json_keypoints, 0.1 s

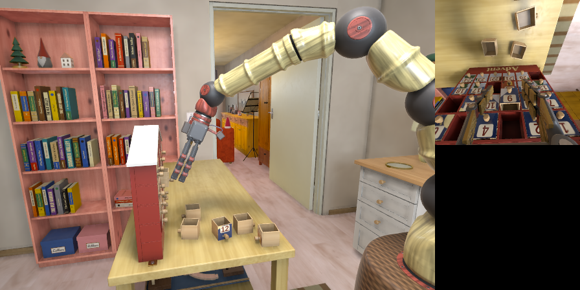R 635 -390 213, 43 -1 -90, 1 100 0, 70. Base. Camera 650 369 448, -19 -96 -19, -98 20 -2
{"arm": {"points": [583.6, -389.3, 321.3, 634.8, -435.3, 213.2, 635.7, -345.1, 212.9]}, "base": [0.0, 0.0, 0.000]}

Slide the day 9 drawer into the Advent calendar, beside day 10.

{"arm": {"points": [568.4, -407.9, 315.7, 632.3, -453.1, 214.2, 632.7, -362.9, 214.4]}, "base": [0.0, 0.1, 0.000]}
